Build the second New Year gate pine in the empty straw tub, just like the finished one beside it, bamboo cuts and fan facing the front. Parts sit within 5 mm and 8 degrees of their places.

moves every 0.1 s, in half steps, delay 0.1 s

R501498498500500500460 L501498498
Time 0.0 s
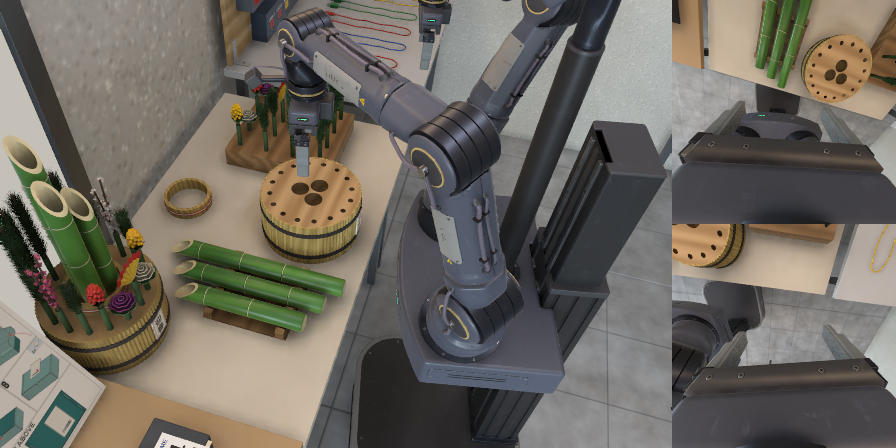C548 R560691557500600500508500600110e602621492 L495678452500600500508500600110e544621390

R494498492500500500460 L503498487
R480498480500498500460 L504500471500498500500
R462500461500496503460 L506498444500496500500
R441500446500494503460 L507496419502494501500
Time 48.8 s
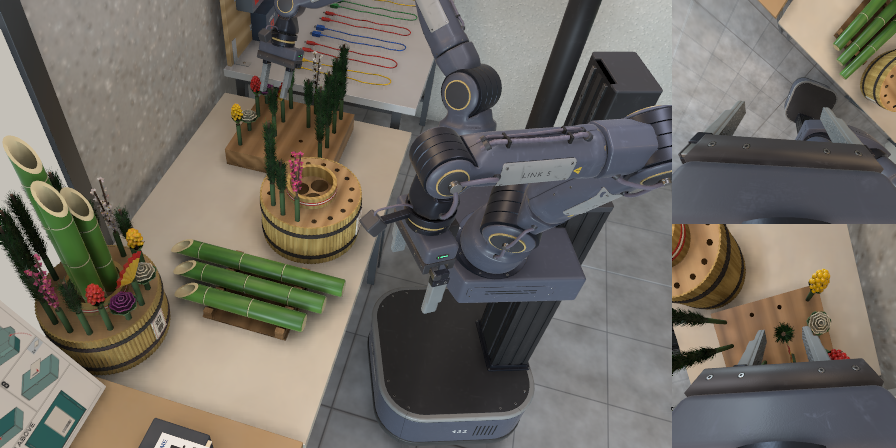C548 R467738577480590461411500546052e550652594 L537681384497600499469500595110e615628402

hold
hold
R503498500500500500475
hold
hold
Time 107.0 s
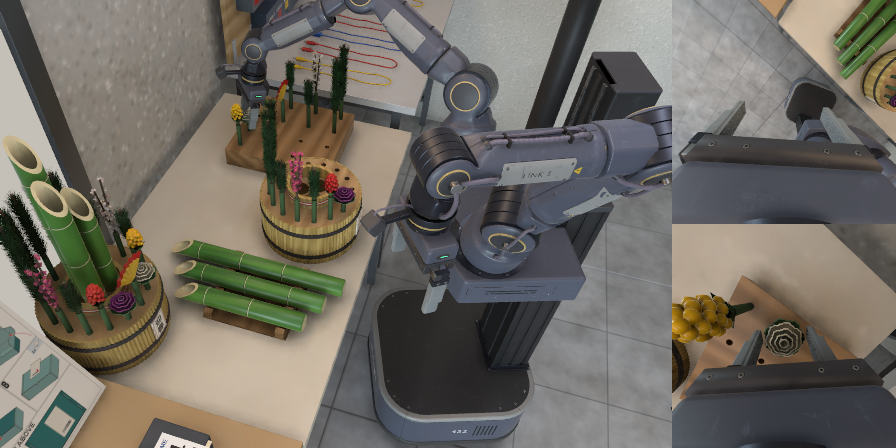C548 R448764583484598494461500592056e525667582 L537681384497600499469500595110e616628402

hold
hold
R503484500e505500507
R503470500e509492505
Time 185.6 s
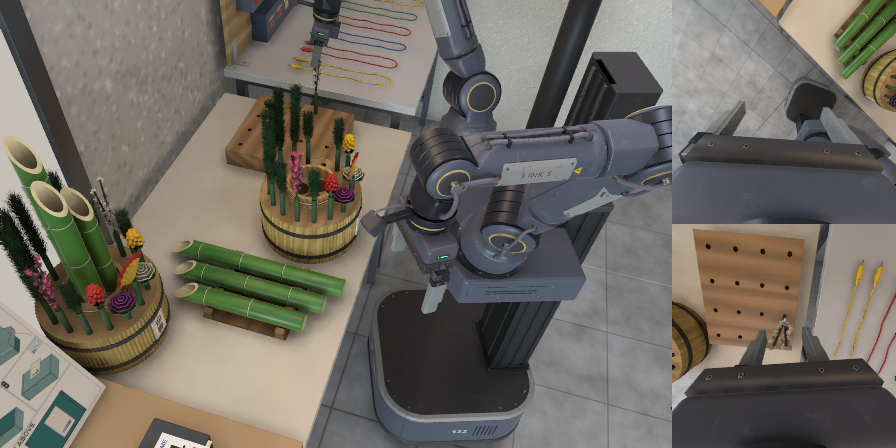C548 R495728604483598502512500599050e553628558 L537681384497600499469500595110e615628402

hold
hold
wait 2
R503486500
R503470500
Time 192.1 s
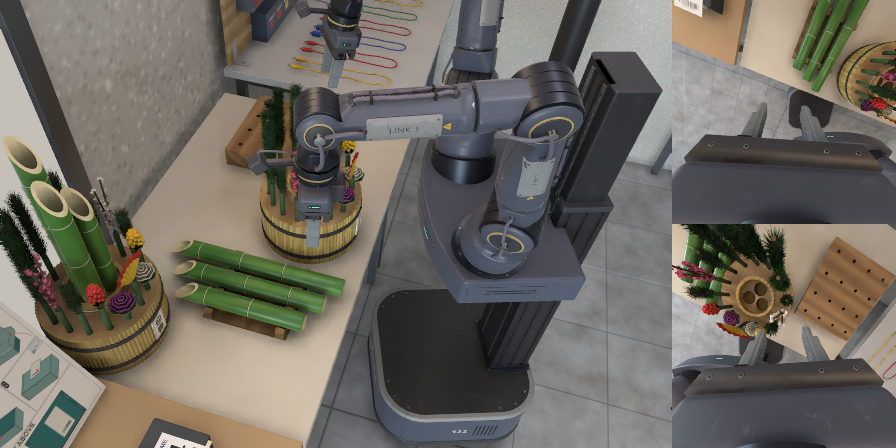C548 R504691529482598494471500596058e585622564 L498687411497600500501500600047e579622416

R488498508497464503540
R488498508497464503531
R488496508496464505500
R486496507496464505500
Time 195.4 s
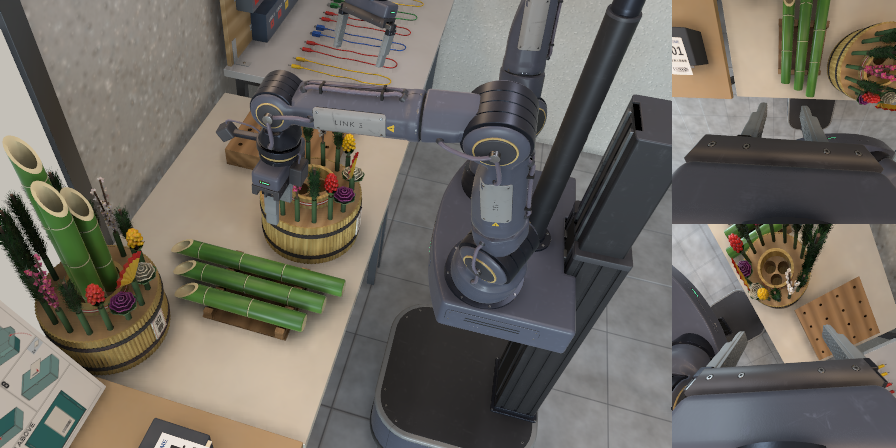C548 R522683541480595477425500566110e608621539 L483689426497600501536500593047e561622404

B492537430
B493532439
B494528448
B495522459
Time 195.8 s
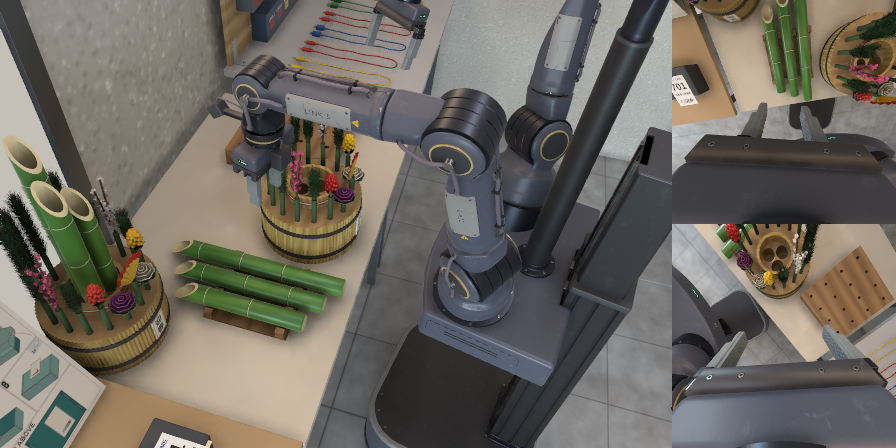C548 R538683541476595481439500579110e622621522 L476689436497600502554500584047e548622399

B496516470
B497507485
hold
hold
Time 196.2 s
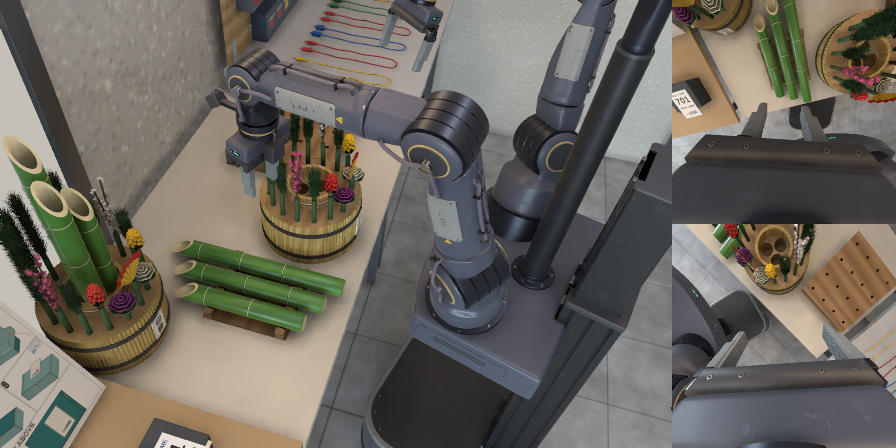C548 R544683541474595483445500584110e627621513 L474689440497600502560500580047e542622398

hold
hold
hold
hold
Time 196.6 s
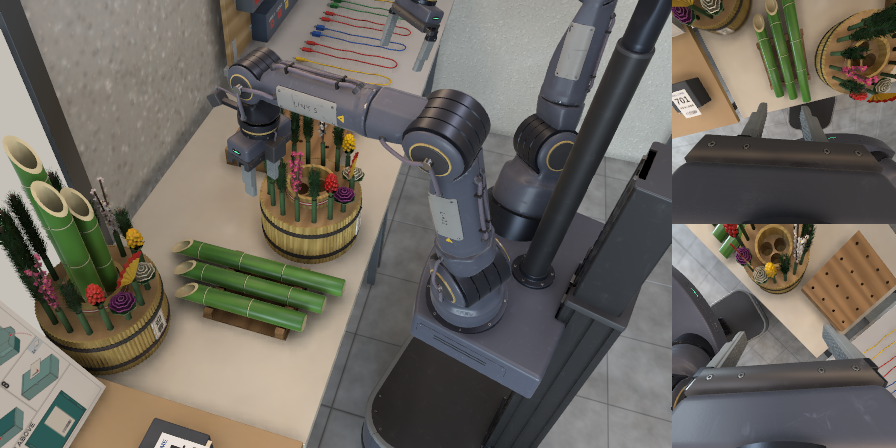C548 R544683541474595483445500584110e628621513 L475689441497600502560500580047e542622398

hold
L500512503498498499500
L498528509498496496500
L494552516497492492500
L489570522495490490500
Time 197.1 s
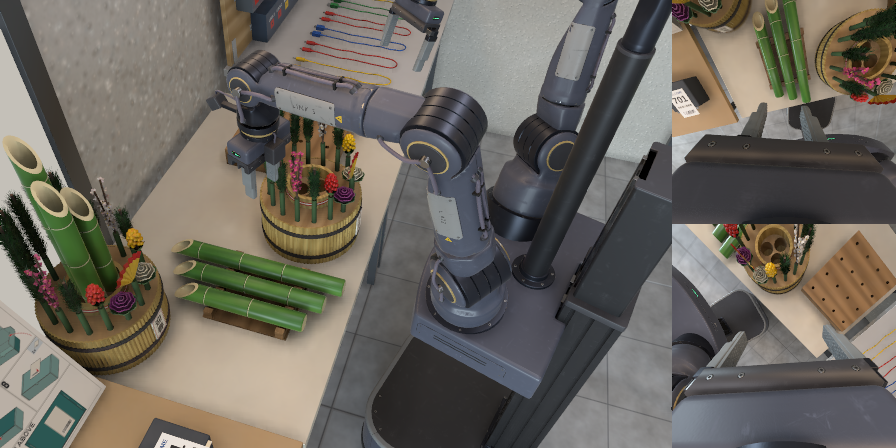C548 R544683541474595483445500584110e628621513 L474692442498600501559500581047e541622400

L488584526494490489500
L488588529494488489500
L488590529494488489500
L486594531495488488500
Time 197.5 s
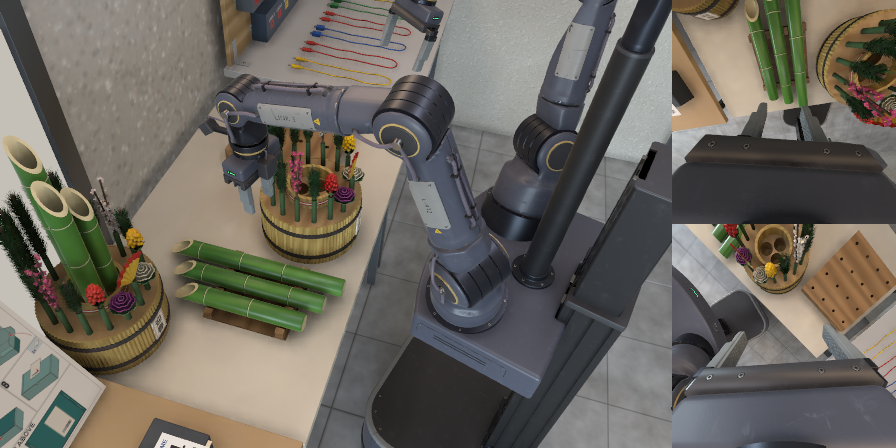C548 R544683541474595483445500584110e628621513 L471709447507600497552499586047e532626411

L485590529495486488500
L486590528494486489500
L488592529494488489500
L486592531495488488500
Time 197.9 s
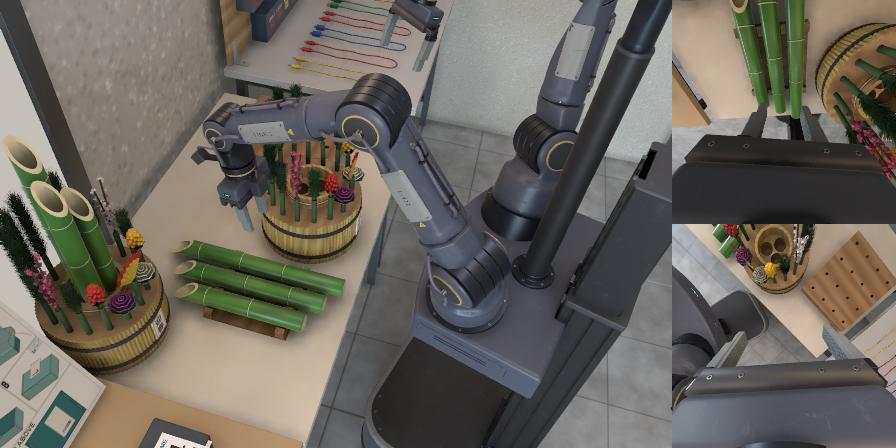C548 R544683541474595483445500584110e628621513 L468730454517598493543499590047e519635425

L486590531495488488500
L488592529494488489500
L490586523495488490500
L493580517497490492500
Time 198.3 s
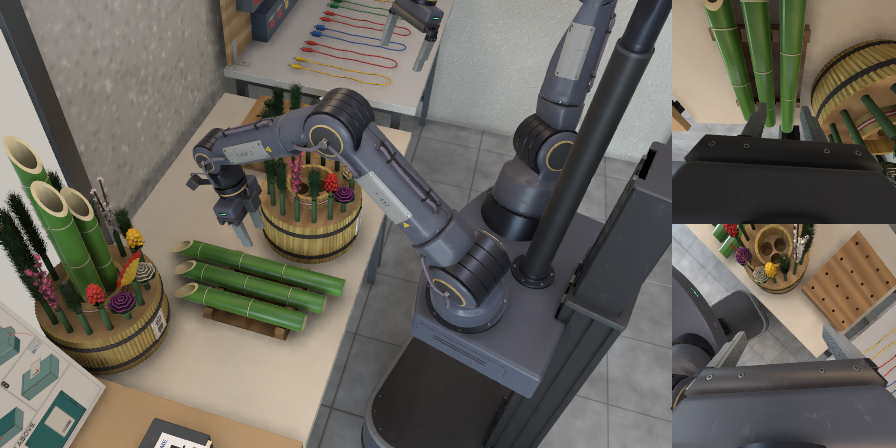C548 R544683541474595483445500584110e628621513 L465750461527596490534500594047e508651436

L496560510498494493500
L499538504
L502518501
hold
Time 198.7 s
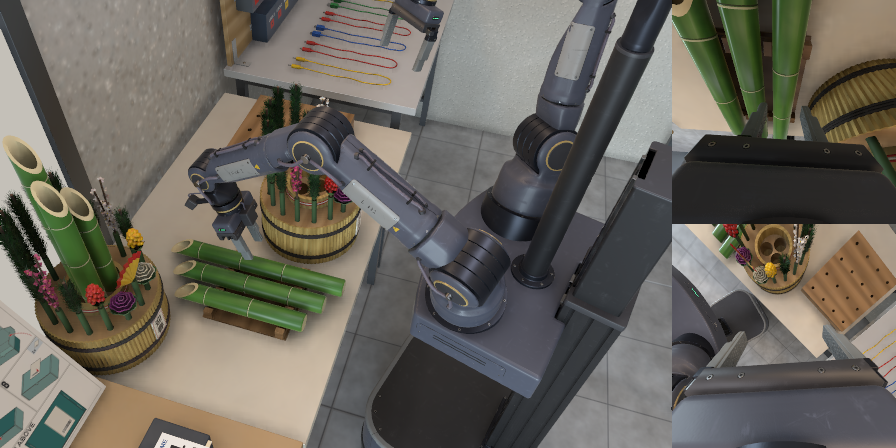C548 R544683541474595483445500584110e628621513 L464763464533594490530500596047e502662441

hold
hold
L500514497
L501532496
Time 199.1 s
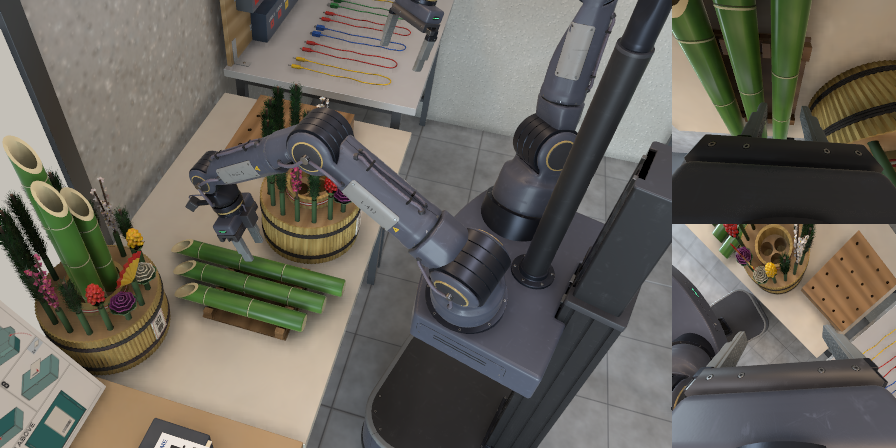C548 R544683541474595483445500584110e628621513 L464764464533594490530500596047e501663441

L501548496500498500500
L501554498
L501550498
L500538500
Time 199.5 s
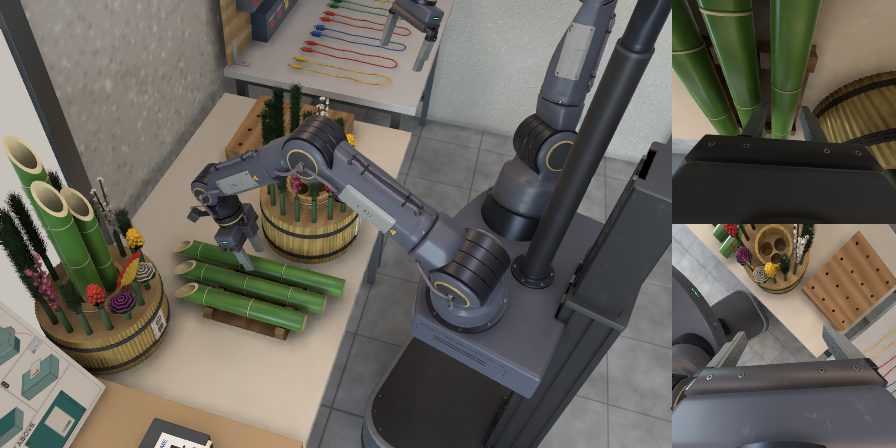C548 R544683541474595483445500584110e628621513 L464774463533594490529500596047e499669442

L500520500
hold
hold
L501498498500500500483
hold
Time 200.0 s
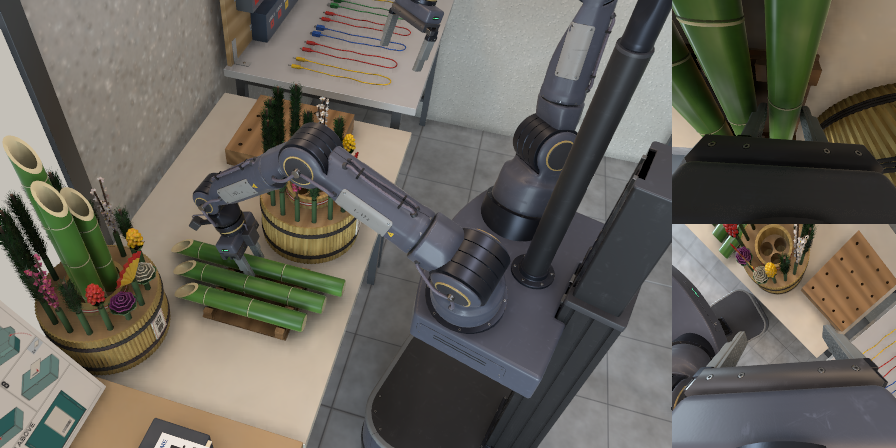C548 R544683541474595483445500584110e628621513 L464779463533594490529500596047e498672443

hold
hold
hold
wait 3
L503492500
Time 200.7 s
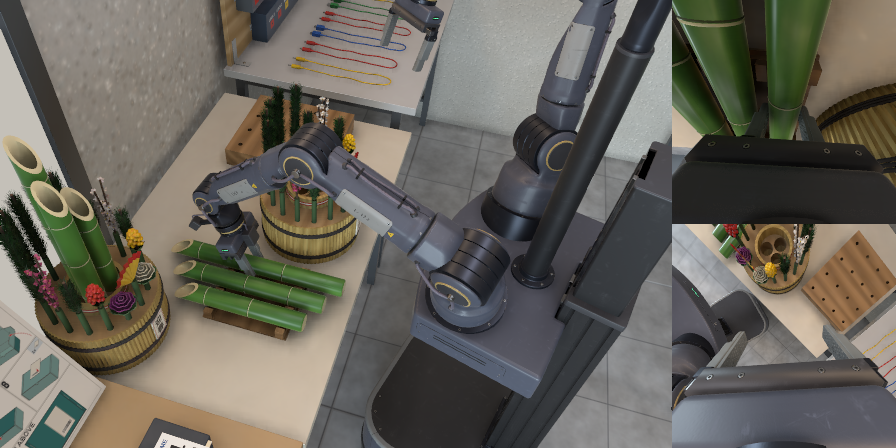C548 R544683541474595483445500584110e628621513 L464779463533594490529500596041e498672443

L503484500e508492507
L501474498
L501466498
L501458498
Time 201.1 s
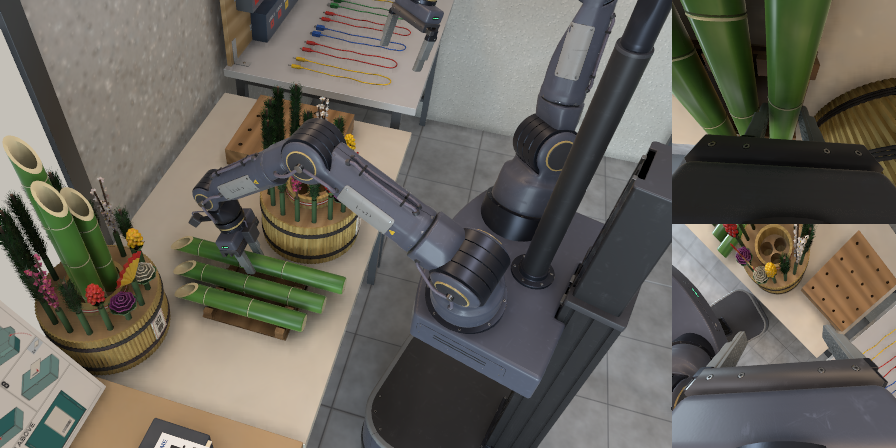C548 R544683541474595483445500584110e628621513 L464776463533594490529500596041e499670443

L501452498499500502500
L505444488502500507500
L510434477505500512500
L512416465505500518500
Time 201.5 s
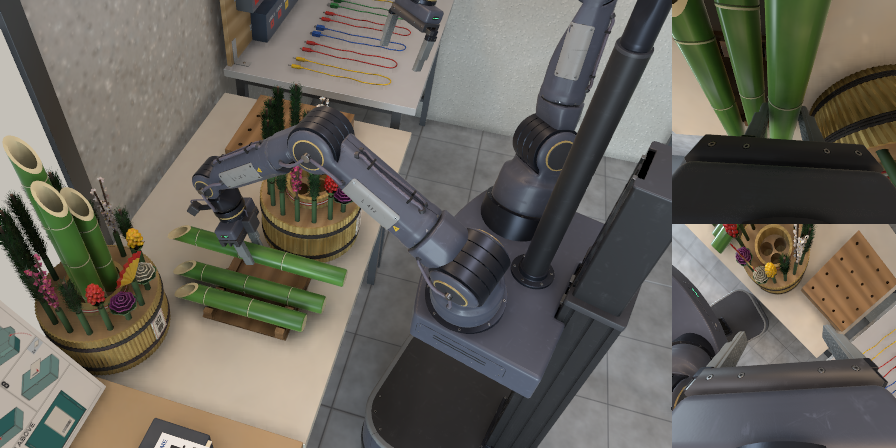C548 R544683541474595483445500584110e628621513 L464765462529595491529500596041e502662441

L513404464506500521500
L516398466506500524500
L518398470507500525500
L521396482507500525500
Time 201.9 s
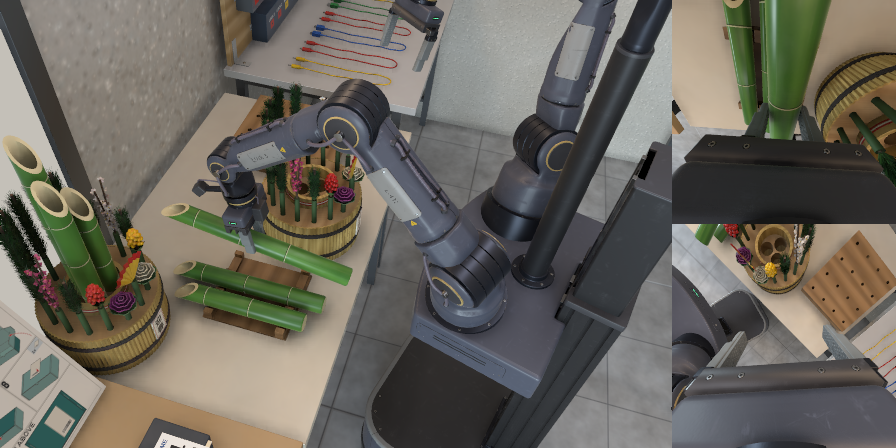C548 R544683541474595483445500584110e628621513 L467745455512599496529500596041e514642431

L524394491507500525500
L529394504506500524500
L531396514507500522500
L533398523507500522500
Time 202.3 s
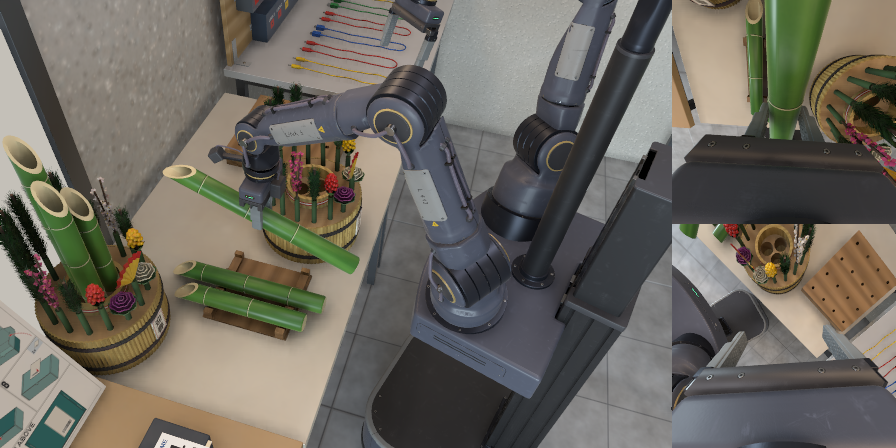C548 R544683541474595483445500584110e628621513 L472723454493600502529500596041e532627418

L535400530507500522500
L535404533506500524500
L535404533507500522500
L536400537507500522500
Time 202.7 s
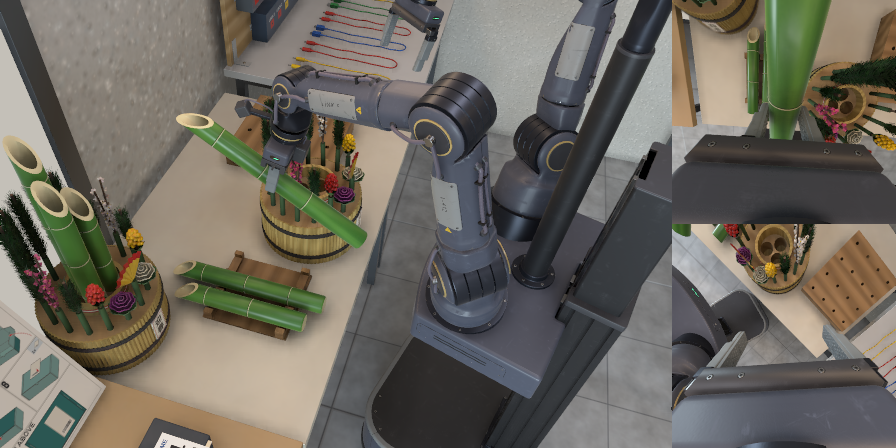C548 R544683541474595483445500584110e628621513 L479702461476597507529500596041e545621405

L535404536507500522500
L535404536507500522500
L536402534506500524500
L536400537507500525500
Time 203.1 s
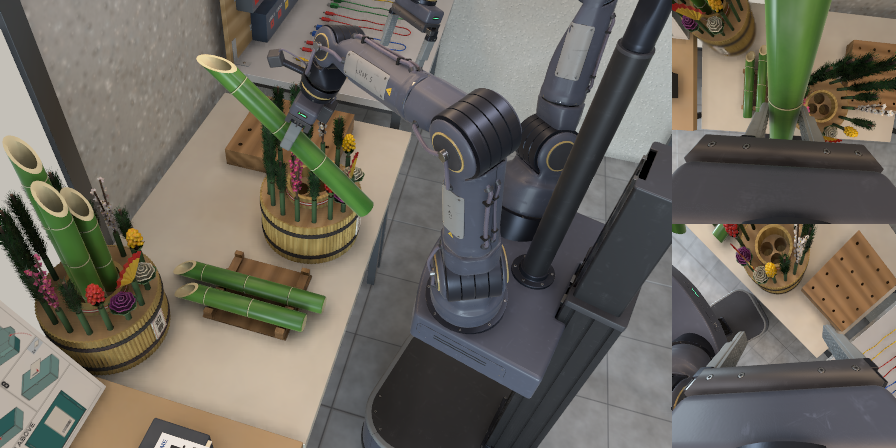C548 R544683541474595483445500584110e628621513 L487681468460591512529500596041e551620396

L535400542509500526500
L531406546507500528500
L527414551509500532500
L518432556511502533500
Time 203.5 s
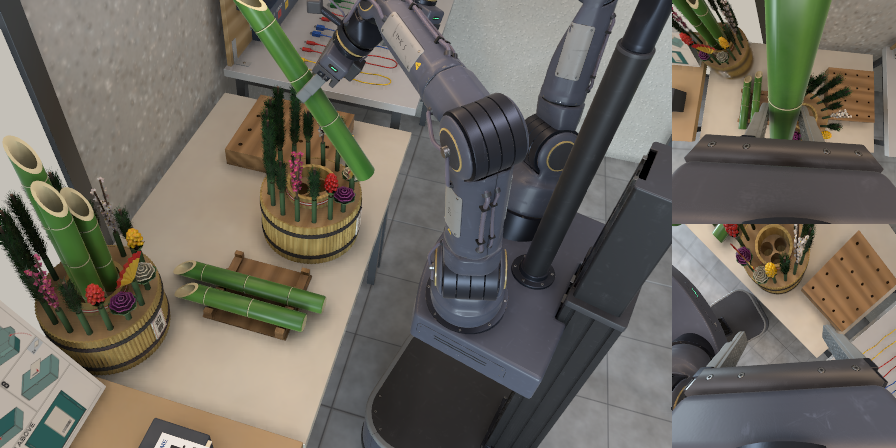C548 R544683541474595483445500584110e628621513 L494660478442580517529500596041e553620394

L508454558511502536500
L495486560511500536500e521492540
L483512562511500536500
L474540563511500533500
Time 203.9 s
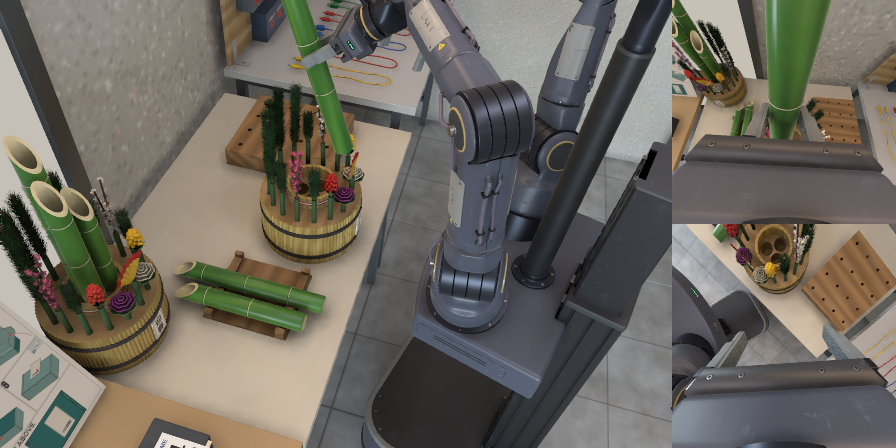C548 R544683541474595483445500584110e627621513 L494653492423560523529500596041e557618400

L468562557511500533500
L472578547509500529500
L478590537507502522500
L487594521504500514500
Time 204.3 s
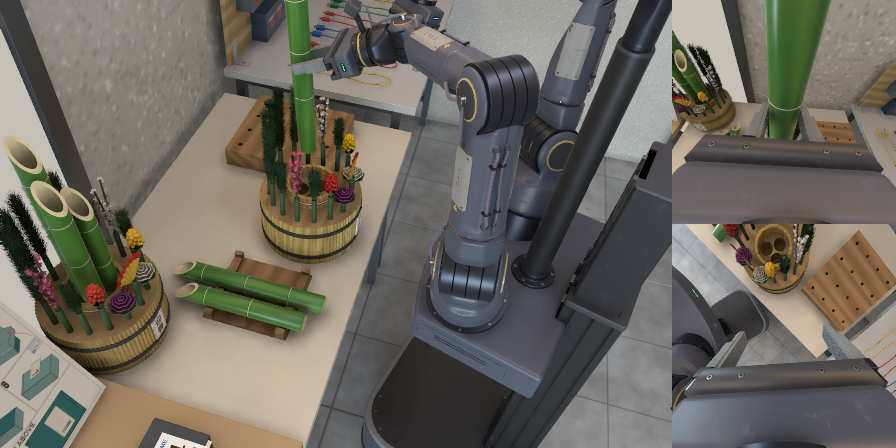C548 R544684541474595483445500584110e628621513 L488667504412539527529499596041e561618415

L492592506500500506500
L497570500
L498546496500500500500
L500522494
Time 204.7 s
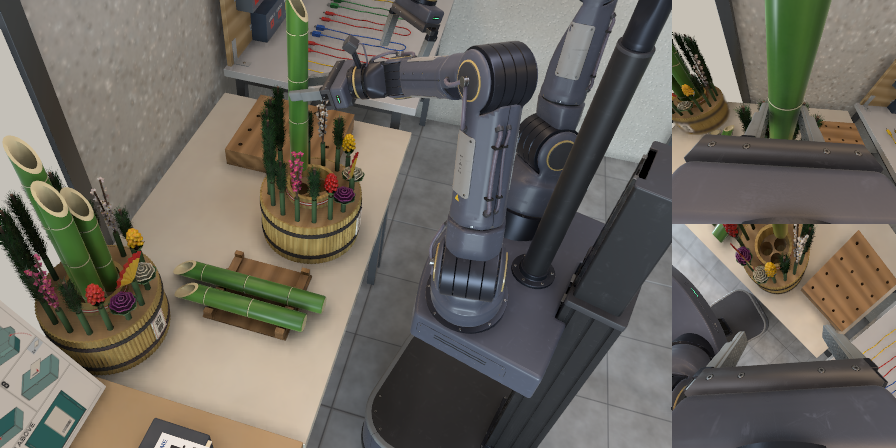C548 R544683541474595483445500584110e628621513 L486685507410534528529500596041e564621430

L500506494
hold
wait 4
L501496496
hold
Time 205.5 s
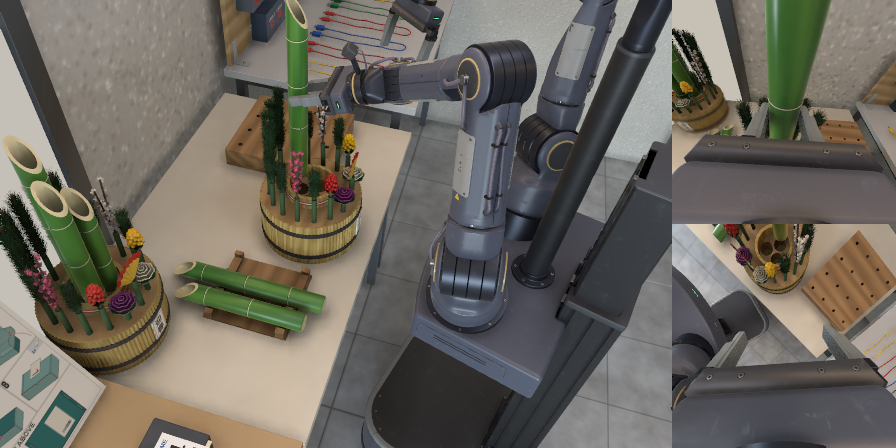C548 R544683541474595483445500584110e628621513 L486686506410535527529500596041e564621431

hold
hold
L503510497
L503524497
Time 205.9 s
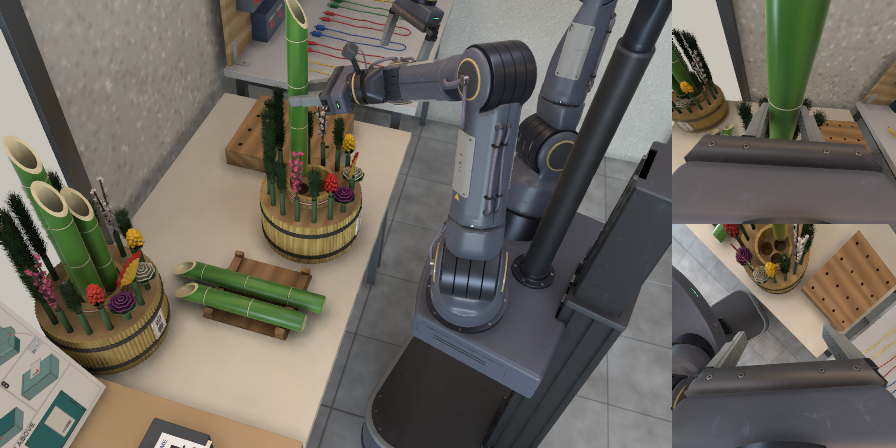C548 R544683541474595483445500584110e628621513 L486686506410535527529500596041e564621431

L501536498
L501540498
L501540498
L500536497e509514532
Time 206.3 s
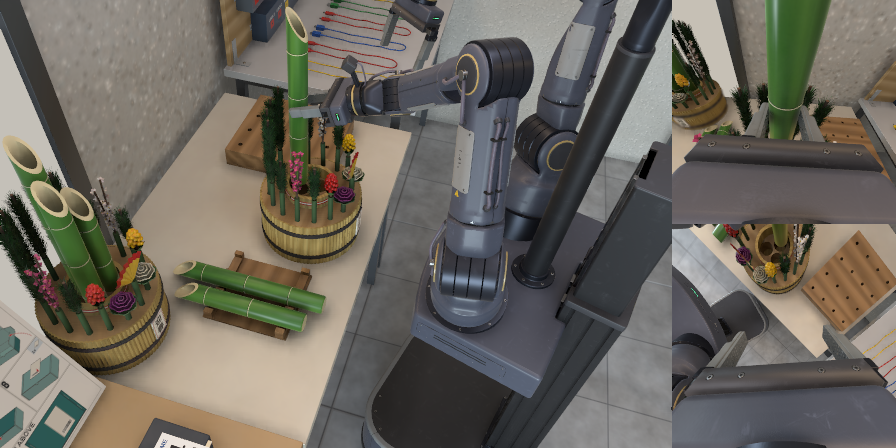C548 R544683541474595483445500584110e628621513 L486695506410535527529500596041e565623436

L500530497
L503522497
L503510497
hold
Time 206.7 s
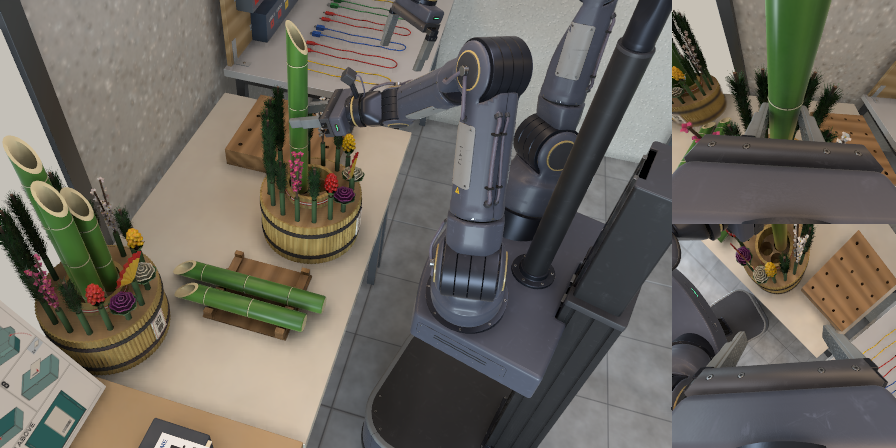C548 R544683541474595483445500584110e628621513 L486701506410535527529500596041e566625441

hold
L501498498
hold
L501506498
L501516498
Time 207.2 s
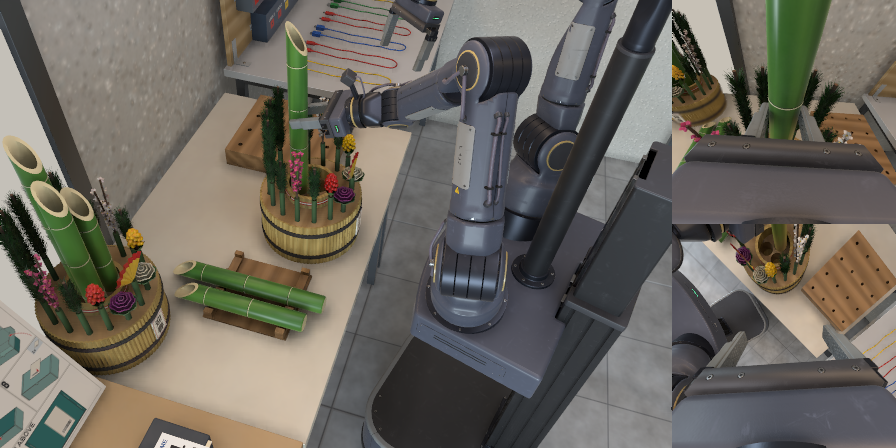C548 R544683541474595483445500584110e628621513 L486701506410535527529500596041e566625442

L501528498
L500534497503500500500
L500530497
L503522497502500501500
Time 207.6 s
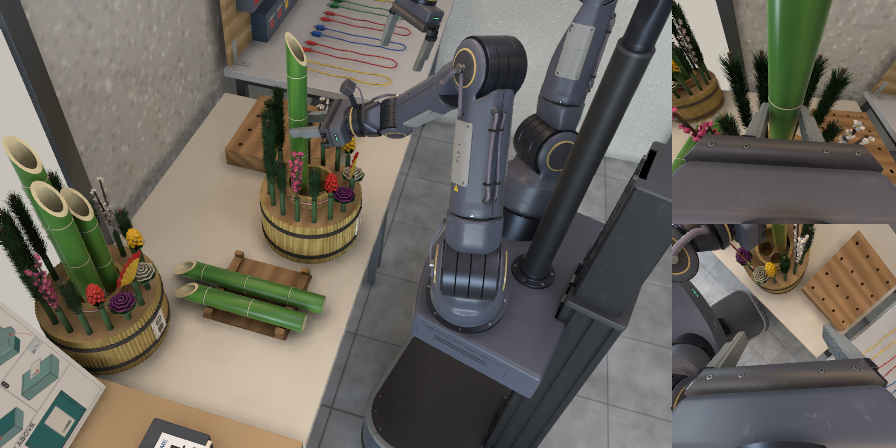C548 R544683541474595483445500584110e628621513 L486708506410535527529500596041e566628446

L503512497
hold
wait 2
L501496498500500500510
L501496498500500500506
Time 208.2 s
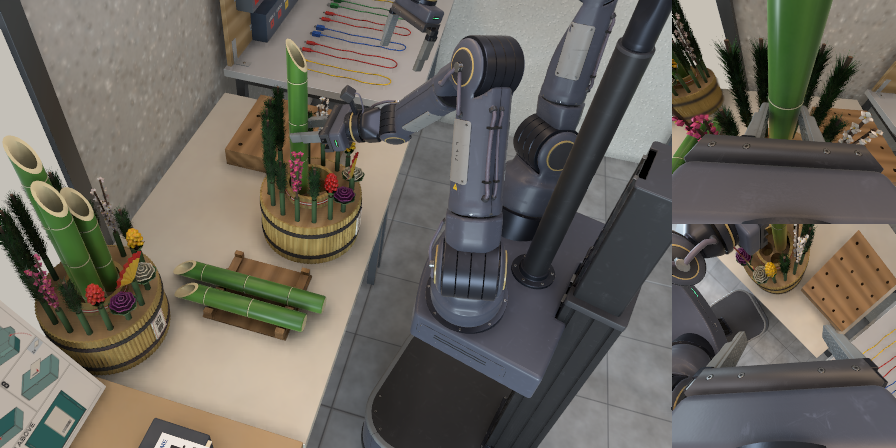C548 R544683541474595483445500584110e628621513 L486711506410534527529500596041e566629449

hold
L500498497
hold
hold
